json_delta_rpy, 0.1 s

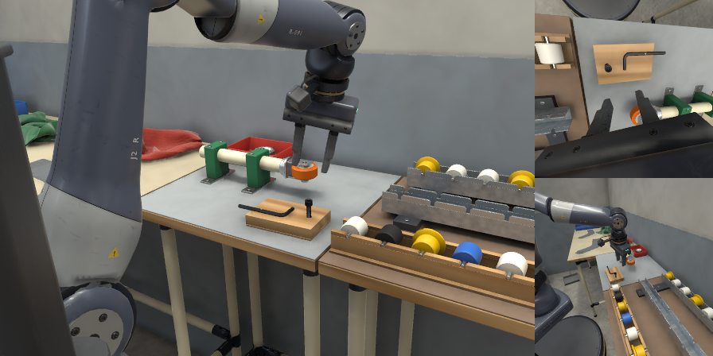R 366 -342 106, 18 13 -97, 40 89 20, 40. Base. Camera -385 -153 384, 92 -14 -37, -16 -99 -5

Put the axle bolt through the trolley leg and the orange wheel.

{"arm": {"position": {"x": -6.2, "y": 2.5, "z": 1.2}, "rotation": {"roll": -2.1, "pitch": 0.8, "yaw": 10.4}, "grip": 0.34}}
